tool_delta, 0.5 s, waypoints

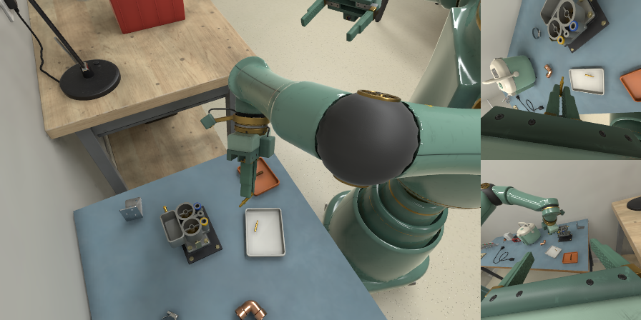R 197 369 628, -66 29 -69, -68 15 71, 110. L 19 527 302, -4 79 -61, 40 57 72, 7. Camera 695, 1 81 58, 100 -1 0

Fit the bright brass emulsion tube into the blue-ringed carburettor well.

R500500500 L542478492510519600498
